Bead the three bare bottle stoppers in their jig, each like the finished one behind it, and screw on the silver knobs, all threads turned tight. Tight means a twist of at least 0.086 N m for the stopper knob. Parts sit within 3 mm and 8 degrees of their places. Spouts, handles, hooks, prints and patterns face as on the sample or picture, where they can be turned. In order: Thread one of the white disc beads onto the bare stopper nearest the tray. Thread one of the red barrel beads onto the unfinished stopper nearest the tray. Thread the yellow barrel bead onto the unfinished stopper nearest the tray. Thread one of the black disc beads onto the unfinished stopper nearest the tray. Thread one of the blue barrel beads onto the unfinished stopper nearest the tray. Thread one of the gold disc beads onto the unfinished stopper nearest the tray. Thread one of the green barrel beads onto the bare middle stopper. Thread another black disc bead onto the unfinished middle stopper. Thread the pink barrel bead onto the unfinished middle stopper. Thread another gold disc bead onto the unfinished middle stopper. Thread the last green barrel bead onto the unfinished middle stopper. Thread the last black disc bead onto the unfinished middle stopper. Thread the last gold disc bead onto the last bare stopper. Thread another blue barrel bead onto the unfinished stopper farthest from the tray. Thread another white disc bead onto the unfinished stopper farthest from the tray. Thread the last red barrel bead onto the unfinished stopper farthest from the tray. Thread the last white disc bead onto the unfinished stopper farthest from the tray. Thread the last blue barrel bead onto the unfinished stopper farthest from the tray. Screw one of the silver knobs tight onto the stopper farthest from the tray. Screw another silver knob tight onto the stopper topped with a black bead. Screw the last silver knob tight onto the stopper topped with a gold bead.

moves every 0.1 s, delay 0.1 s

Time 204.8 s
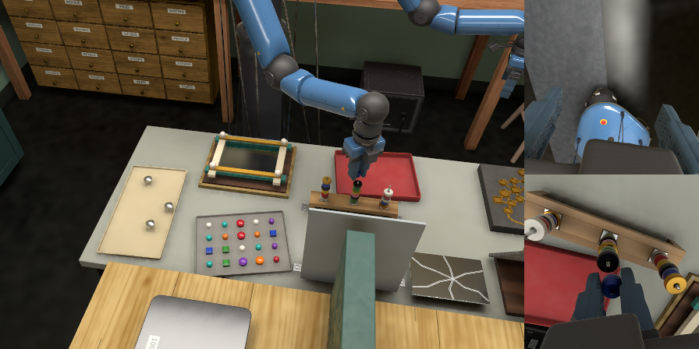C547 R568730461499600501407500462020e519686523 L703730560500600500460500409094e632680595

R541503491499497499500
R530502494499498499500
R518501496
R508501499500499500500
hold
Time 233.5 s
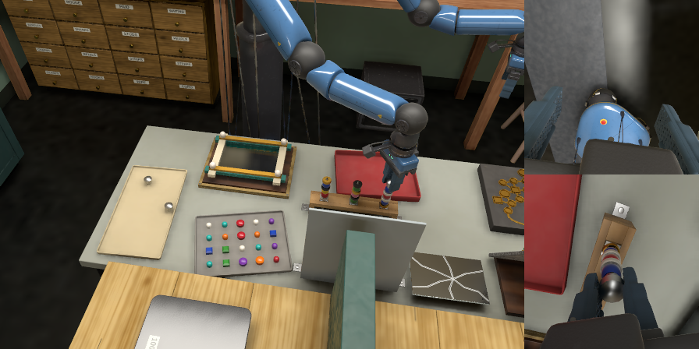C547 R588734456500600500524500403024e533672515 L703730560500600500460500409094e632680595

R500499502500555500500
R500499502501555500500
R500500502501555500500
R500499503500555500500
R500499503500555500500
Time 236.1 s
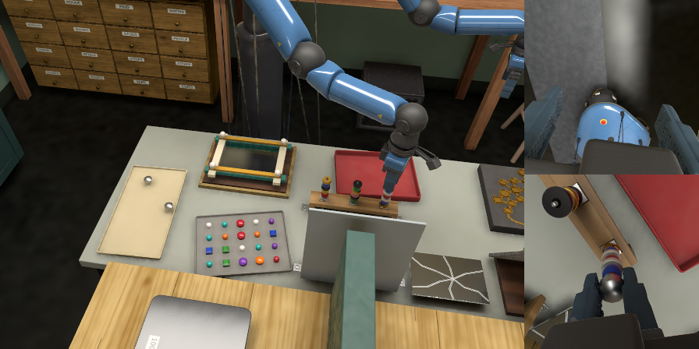C547 R588734456500600500552500586024e533672515 L703730560500600500460500409094e632680595

hold
R500501501500487500500
R500500501500465500500
R500500502500451500500
R500500503500446500500
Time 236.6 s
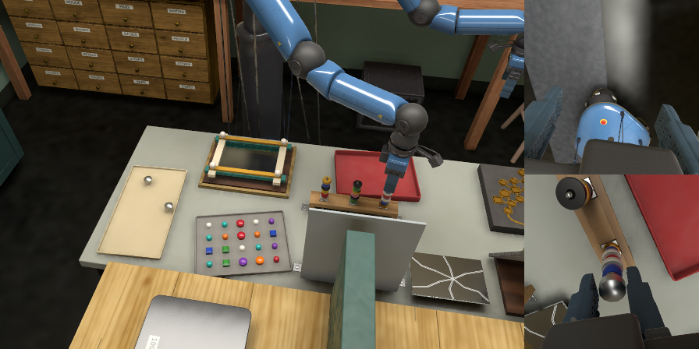C547 R588734456500600500529500596031e533671515 L703730560500600500460500409094e632680595

R500500503500445500500
R500500502500445500500
R500500502500445500500
R500500501499445500500
R500500502499445500500
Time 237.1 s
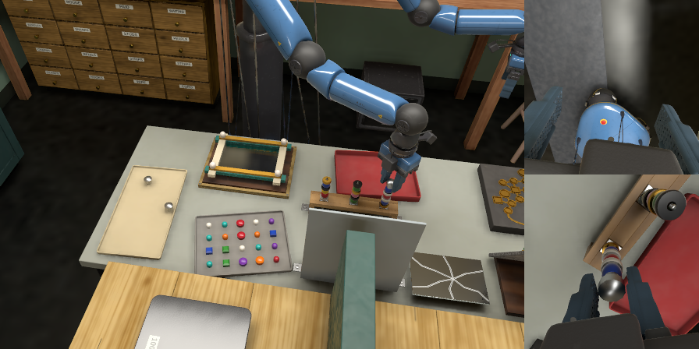C547 R588734456500600500433500574031e533671515 L703730560500600500460500409094e632680595

R500500502500445500500
R499500502500445500500
R499500502500445500500
R500500502500445500500
R500500502500445500500
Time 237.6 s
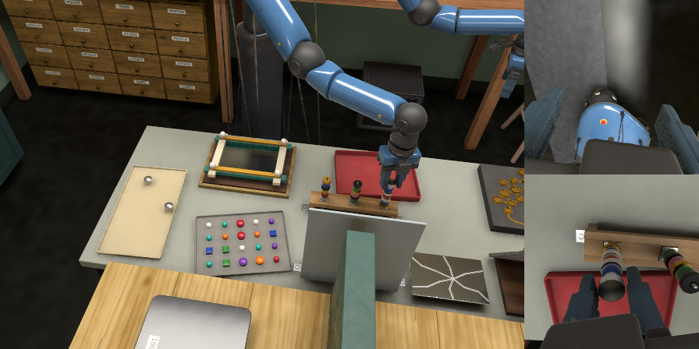C547 R588734456500600500402500479031e532672515 L703730560500600500460500409094e632680595

R500500502500445500500
R500500502500446501500
R500500502499445500500
R500500502500445500500
R500500502500445500500
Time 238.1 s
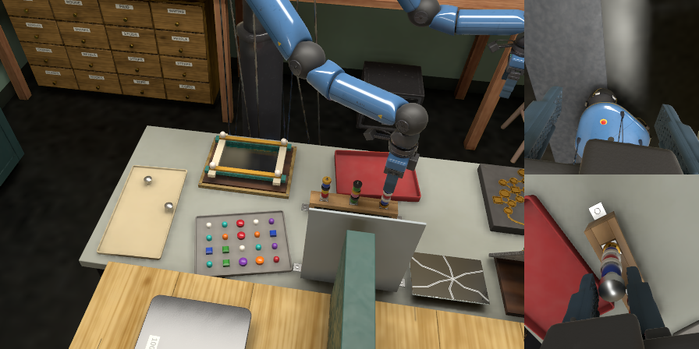C547 R588734456500600500468500405031e533672515 L703730560500600500460500409094e632680595

R500499502500445500500
R500500502499445500500
R500500502499445500500
R500500502500445500500
R500500502500445500500
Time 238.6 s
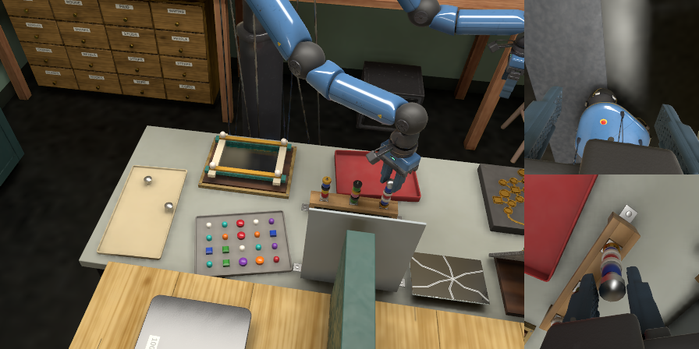C547 R588734456500600500566500425031e533672515 L703730560500600500460500409094e632680595

R500500502500445500500
R500500502500445500500
R500500502500445500500
R500500502499445500500
R500500502499458500500
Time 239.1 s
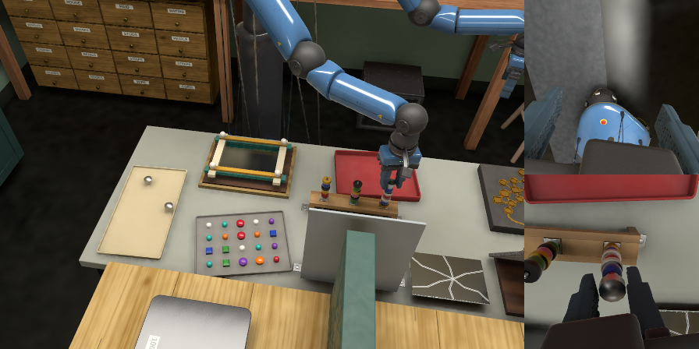C547 R588734456500600500598500519031e533671515 L703730560500600500460500409094e632680595

R500500502500480500500
hold
hold
R500500502500500500483
hold
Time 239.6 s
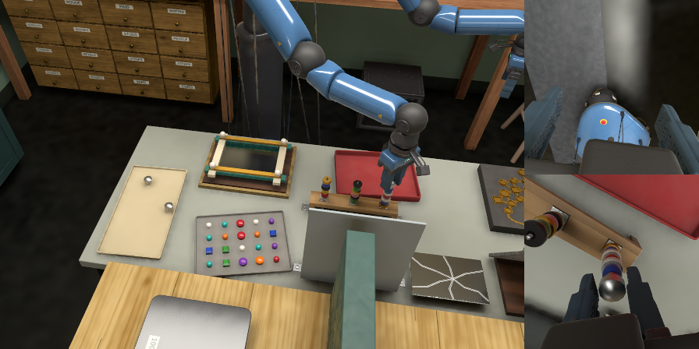C547 R588734456500600500584500554031e533671515 L703730560500600500460500409094e632680595

hold
hold
hold
hold
R500500502500512500500
R500500502500535500500
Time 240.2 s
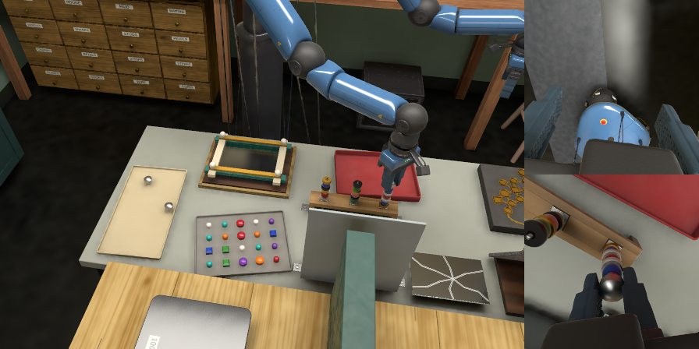C547 R588734456500600500585500552024e533671515 L703730560500600500460500409094e632680595

R500500502500550500500
R500500502500554500500
R500500502500555500500
R500500502500555500500
R500500502500555500500
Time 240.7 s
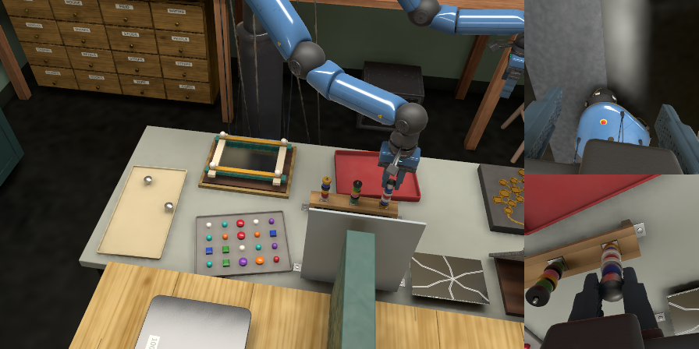C547 R588734456500600500592500462024e533671515 L703730560500600500460500409094e632680595

R500500502500555500500
R500500502500555501500
R500500502500555501500
R500500502500555500500
R500500502500554500500
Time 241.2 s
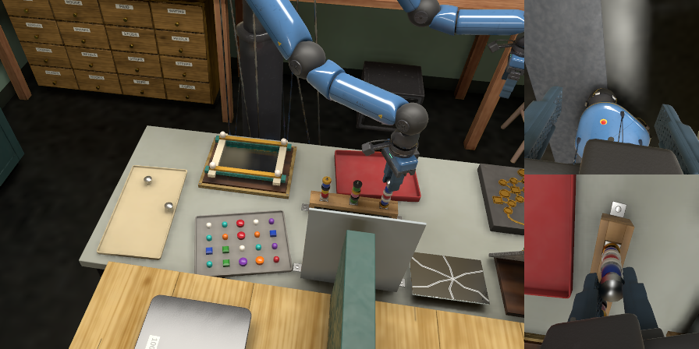C547 R588734456500600500514500401024e533671515 L703730560500600500460500409094e632680595

R500500502500555500500
R500500502500555500500
R500500502500555500500
R500500502500555500500
R500500502500555500500
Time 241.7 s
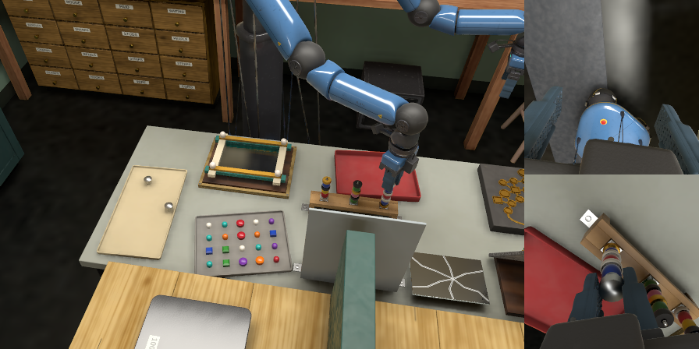C547 R588734456500600500422500438024e533671515 L703730560500600500460500409094e632680595

R500500502500555500500
R500500502500555500500
R500500502500555500500
R500500502500555500500
R500500502500555500500
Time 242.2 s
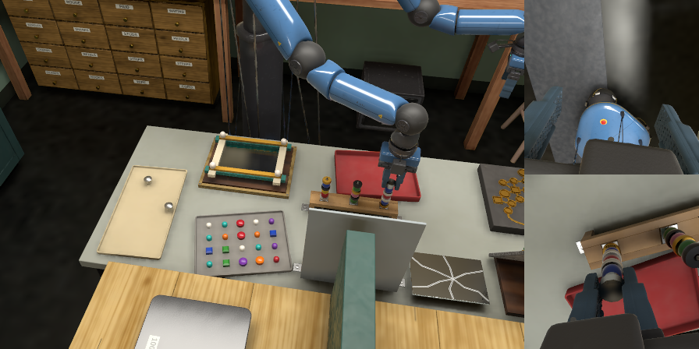C547 R588734456500600500407500536024e533671515 L703730560500600500460500409094e632680595

R500500502500555500500
R500500502500555500500
R500500502500555500500
R500500502500555500500
R500500502500555500500
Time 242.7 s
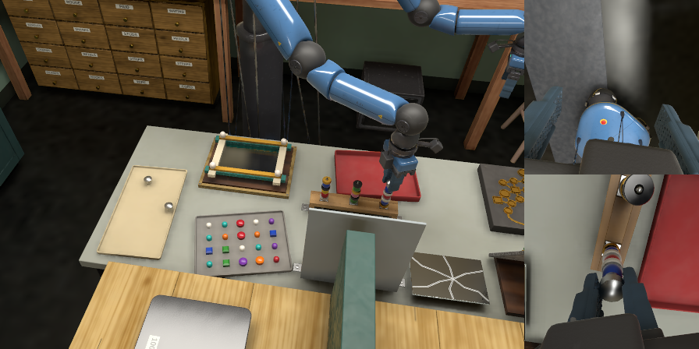C547 R588734456500600500484500599024e533671515 L703730560500600500460500409094e632680595

R500500502499555500500
R500500502499542500500
R500500502500520500500
hold
hold
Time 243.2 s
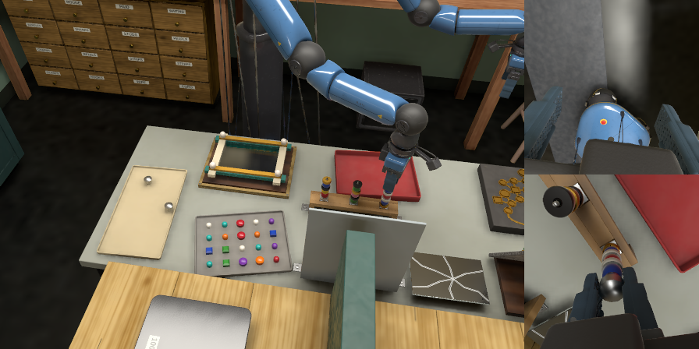C547 R588734456500600500552500586024e533671515 L703730560500600500460500409094e632680595

R500500502499500500510
R500500502499500500507
hold
hold
R500500502500500500500
